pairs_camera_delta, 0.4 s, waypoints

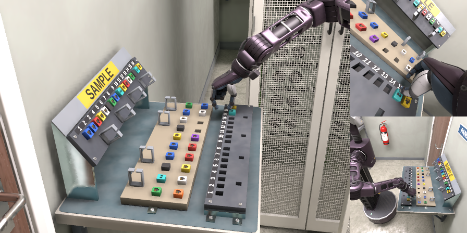R 143 -31 1199, 5 88 47, -98 -4 20, 14, tips 13 20 105, 13 58 105, 5 37 62, -8 34 55, -18 33 50. Base. Camera 597, -5 -88 -47

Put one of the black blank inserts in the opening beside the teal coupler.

position x=-125 y=+40 z=-64 rotation rx=+0.2 ry=-0.2 rz=+0.4 grip=+1 thumb thumb_x=+0 thumb_y=-1 thumb_z=+0 index index_x=+0 index_y=+1 index_z=+0 middle middle_x=+0 middle_y=+0 middle_z=+1 ring ring_x=+0 ring_y=+0 ring_z=+0 little little_x=+1 little_y=+0 little_z=+0 | base forward=+0 left=+0 turn_left=+0.0
